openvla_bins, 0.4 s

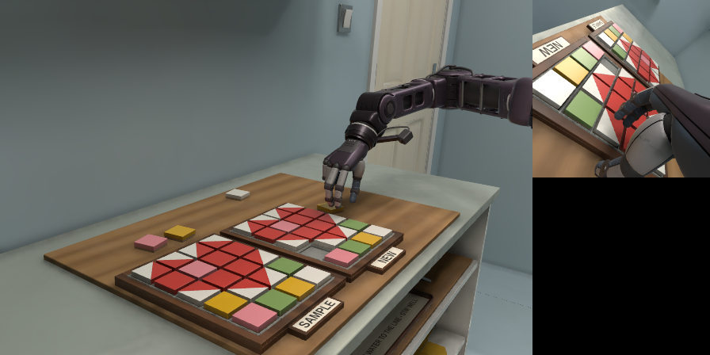R 150 42 964, -10 97 20, -66 9 -75, 50, tips 13 8 105, 20 71 106, 5 70 106, -8 34 55, -18 33 50. Base. Camera 360, 4 -96 -27

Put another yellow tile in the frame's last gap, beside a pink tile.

119 124 177 137 151 125 158 128 128 128 128 128 128 128 128 128 128 128 128 128 128 128 128 128 128
